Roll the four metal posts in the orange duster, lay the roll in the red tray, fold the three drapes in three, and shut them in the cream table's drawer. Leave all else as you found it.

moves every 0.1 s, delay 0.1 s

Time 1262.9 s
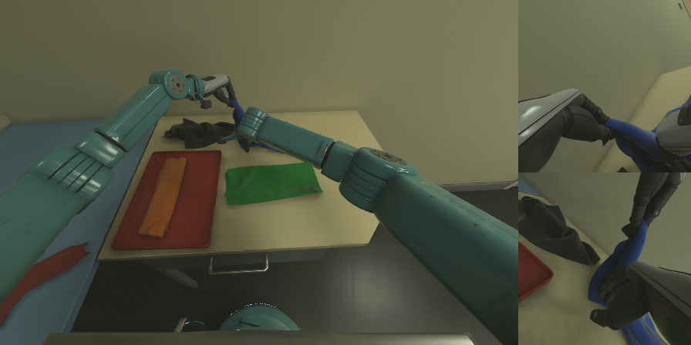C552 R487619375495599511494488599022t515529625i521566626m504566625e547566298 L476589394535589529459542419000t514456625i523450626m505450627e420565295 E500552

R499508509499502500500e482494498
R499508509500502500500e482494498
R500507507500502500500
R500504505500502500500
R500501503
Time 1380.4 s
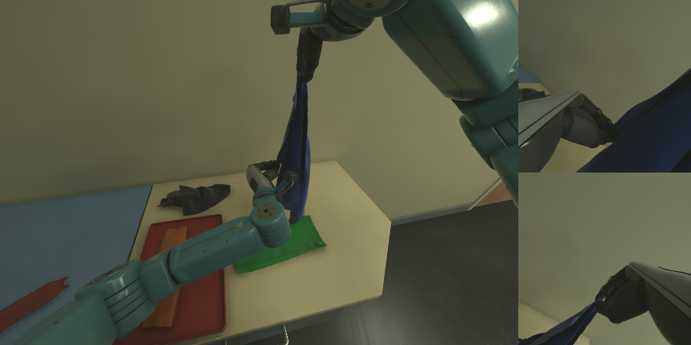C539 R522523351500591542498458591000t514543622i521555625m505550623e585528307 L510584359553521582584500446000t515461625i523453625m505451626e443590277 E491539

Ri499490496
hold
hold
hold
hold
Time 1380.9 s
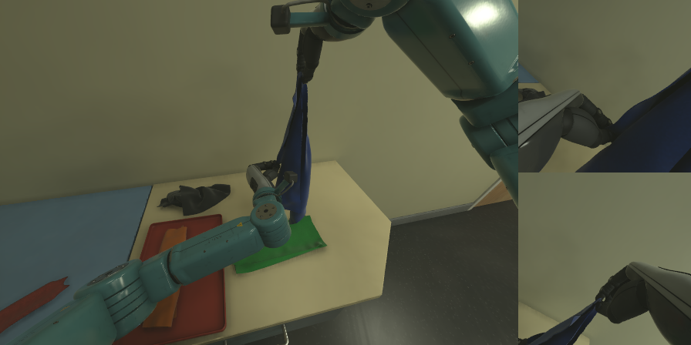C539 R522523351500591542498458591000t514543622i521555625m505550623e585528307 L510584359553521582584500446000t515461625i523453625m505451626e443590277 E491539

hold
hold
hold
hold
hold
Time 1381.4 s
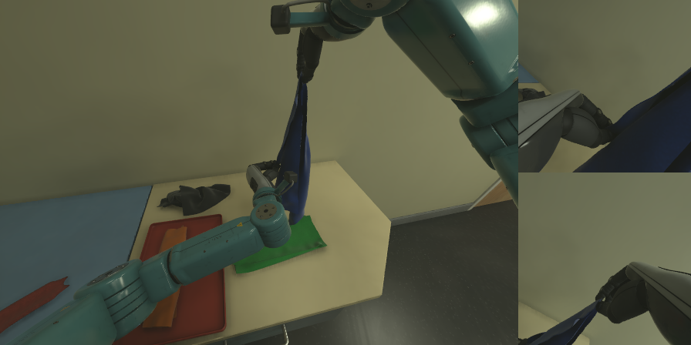C539 R522523351500591542498458591000t513544622i521555625m505550623e585528307 L510584359553521582584500446000t515461625i523453625m505451626e443590277 E491539

hold
hold
hold
hold
hold
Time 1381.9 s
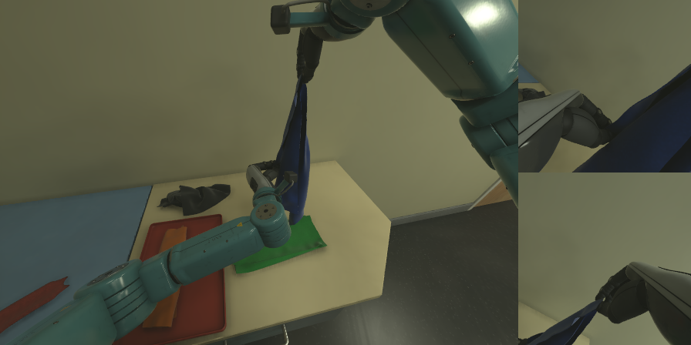C539 R522523351500591542498458591000t513544622i521555624m505551623e585528307 L510584359553521582584500446000t515461625i523453625m505451626e443590277 E491539

hold
hold
hold
hold
hold
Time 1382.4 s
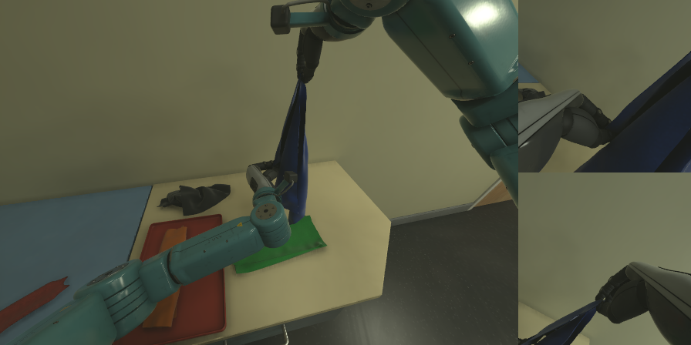C539 R522523351500591542498458591000t513544622i521555624m505551623e585528307 L510584359553521582584500446000t515461625i523453625m505451626e443590277 E491539

hold
hold
R500500501500498500500e503497498 L497498501499501501500
R501501502499496499500e508497496 L493496501498504503500e496497501
R502503504499493498500e512497495 L489493501497507504500e479495504
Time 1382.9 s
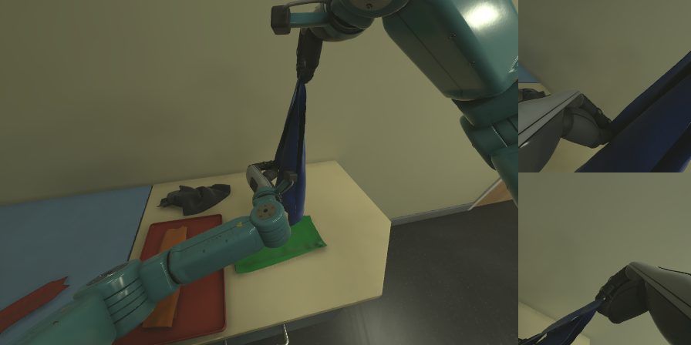C539 R522523352499591542496458591000t513544622i521555624m505551623e586528306 L509584360554522581583501445000t515461625i523453625m505451626e441590277 E491539

R502504505498491498500e513500495 L486491501496509506500
R502504506498490497500 L483489502495510507500
R502503506498489497500 L483488502495510507500
R503503506498489497500 L483488501496510508500
R503503506498489497500 L484488501496510508500
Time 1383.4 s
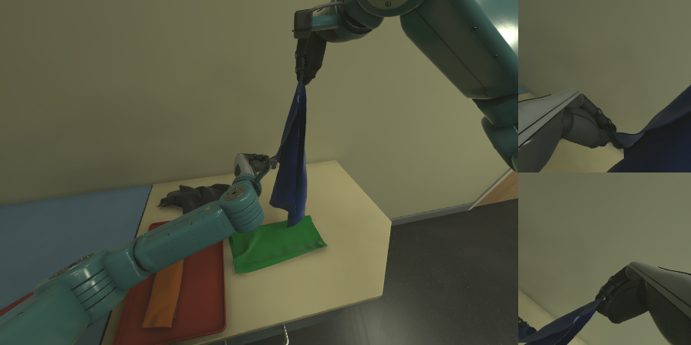C539 R523524354497592539478462590000t513544622i521555624m505551623e592529304 L501578360563535569573505432000t514461625i523453625m505451626e426584279 E491539

R502504506498489497500 L484489502496510508500
R502504506498489497500 L484489502496510508500
R503504506499489497500e503509500 L486487501497510509500e477476504
R504504506499490497500 L489487501498509510500
R505504507499490496500 L490487501498509511500
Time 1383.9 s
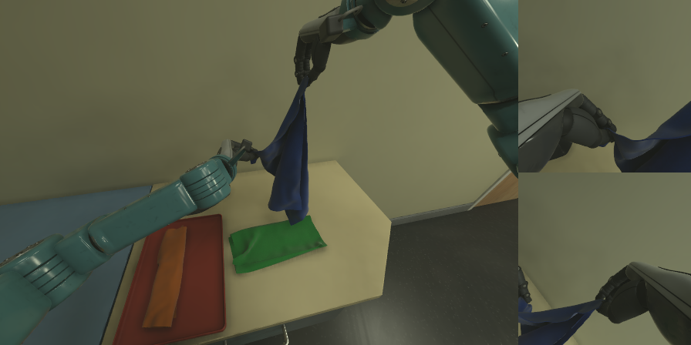C539 R524527357495594535458466584000t513544622i521555624m505551623e594532304 L494573360568549555558511419000t514461625i523453625m505451626e414573281 E491539

R505503507499490496500 L490487501499509511500
R505504506499490496500 L490486502500508511500
R504504506499490496500 L491487502500508511500
R505503507499489496500 L491486501500508511500
R504503507500489496500 L491486501500508511500
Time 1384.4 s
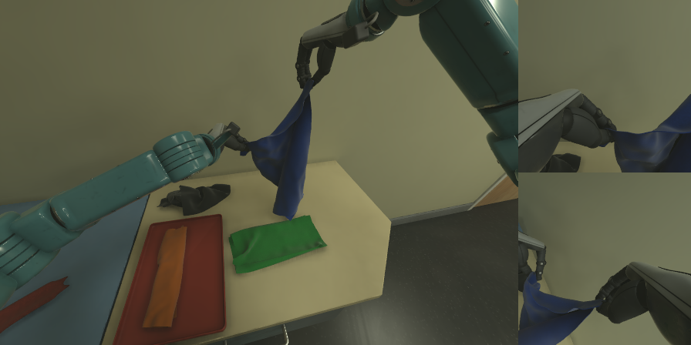C539 R526529361496595532441472575000t513544622i521555624m505551623e595534303 L489566360564563544542520411000t514461625i523453625m505451626e407562282 E491539

R504504506500490496500 L491487501501507511500
R505504506500490496500 L492487501501507511500
R505504506500490496500 L492487501501507511500e492478500
R505504506500490496500 L492487501502507511500
R504504506501489495500 L493485501503506511500
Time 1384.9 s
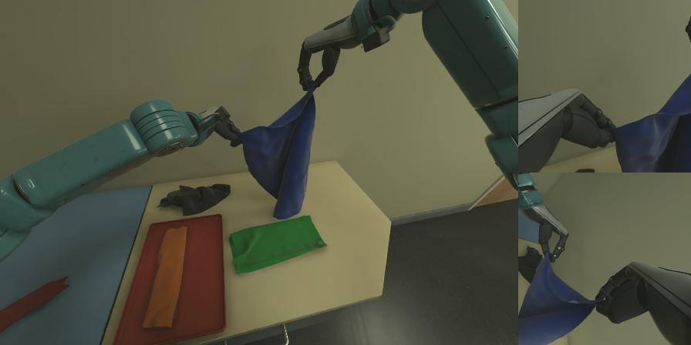C539 R529531365497595532424477561000t513544622i521555624m505551623e595535303 L483559360554576537523529407000t514461625i523453625m505451626e403551282 E491539

R504504505501489495500 L495484500504505512500
R505505503501489495500 L498482499504504513500
R506506503501489496500 L500481499505504512500
R506506503502489496500 L501481499505503512500
R505506503502489495500 L500481500505503512500
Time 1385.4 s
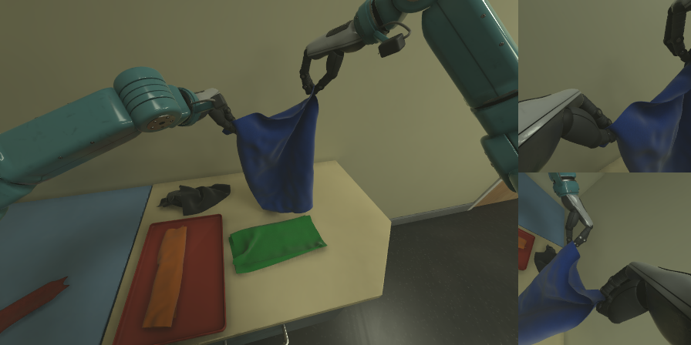C539 R532533367498594533412483545000t513544622i521555624m505551623e595536304 L482551360540583539509539408000t514461625i523453625m505451626e404542283 E491539

R505506503502490495500 L500481499506503512500
R505506503502489495500 L500481499507502511500e503482500
R506506503502489496500 L501482499507502511500
R506505502502490496500 L501482499506502510500
R504504502502492497500 L500487499505501508500
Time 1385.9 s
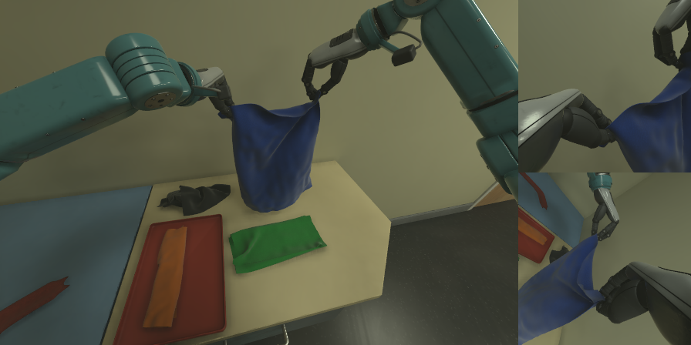C539 R535537369499593537403489524000t513544622i521555624m505551623e594537304 L481540360523585548495550414000t514461625i523453625m505451626e406534284 E491539

R502503502502494498500 L500491499504500505500
L500496500
L500498500
hold
hold
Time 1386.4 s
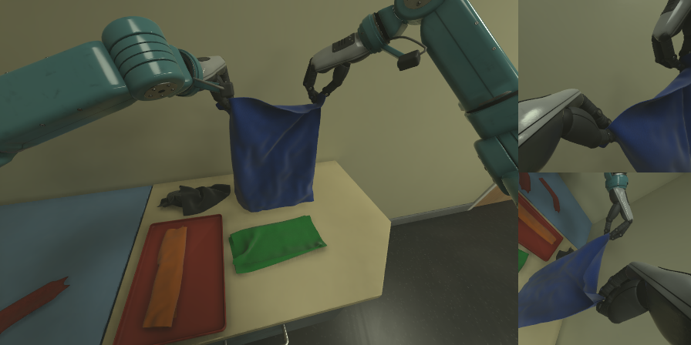C539 R535538369499592539402491519000t513544622i521555624m505551623e594538304 L481538360519584551492553415000t514461625i523453625m505451626e406532284 E491539

hold
hold
hold
hold
hold
